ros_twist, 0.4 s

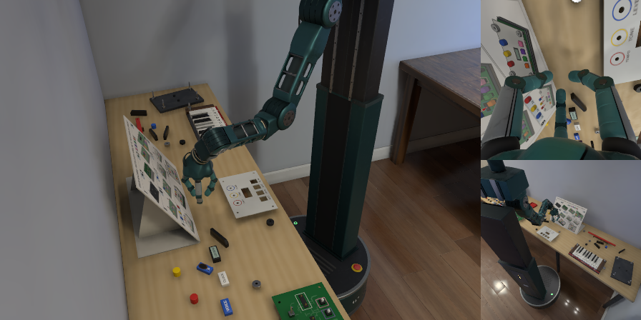R 552 -41 87, 1 -3 -100, -39 92 -3, 31, tips 0 -24 153, 20 12 153, -21 12 152. Base. Camera 1091 861 954, -50 -64 -58, -77 64 -3

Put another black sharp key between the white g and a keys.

twist: {linear: {x: 0.051, y: 0.253, z: -0.031}, angular: {x: 0.03, y: 0.02, z: 0.34}}
gripper: {position: 0.031}
thumb: {thumb_x: 0.000, thumb_y: 0.000, thumb_z: 0.000}
index: {index_x: 0.000, index_y: 0.000, index_z: 0.000}
middle: {middle_x: 0.000, middle_y: 0.000, middle_z: 0.000}
cmd_vel: {linear: {x: 0.000, y: 0.000}, angular: {z: 0.000}}
